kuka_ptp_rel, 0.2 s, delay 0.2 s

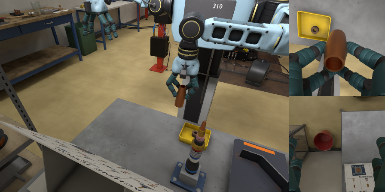R joints 6 107 12 117 -66 98 120, 365 -372 347, 0 0 -100, 0 100 0, 112, tips 19 -66 131, 19 66 131, -19 66 131, -19 -66 131. L joints 86 22 -85 102 -93 94 0, 421 16 211, 0 -1 -100, 19 -98 1, 22, tips 19 18 129, 19 -20 131, -19 -5 125, -19 4 125. Torso joints 788. Base. Camera 914 136 554, -71 -39 -59, -48 88 0

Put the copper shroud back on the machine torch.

L: PTP_REL {A1 3.58, A2 -0.15, A3 1.67, A4 -7.41, A5 1.88, A6 3.44, A7 -6.58}
L: GRIP(7.2)
